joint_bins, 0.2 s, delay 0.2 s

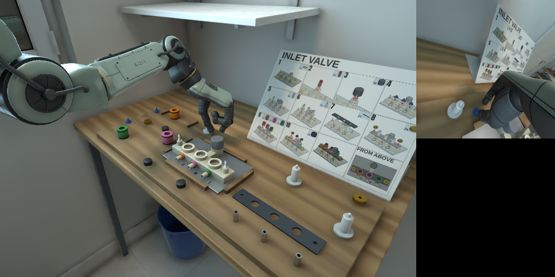R joints 37 22 71 -33 -76 64, 508 -446 70, 0 0 -100, -13 -99 0, 4, tips 20 39 148, 21 73 149, 7 52 89, -14 49 80. Torso joints 782. Base. Camera -176 -351 448, 85 -8 -52, -11 -99 -2

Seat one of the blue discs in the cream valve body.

127 131 122 125 125 139 15 128 128 128 128 128 128 128 128 128 128 128 128 128 128 128 128
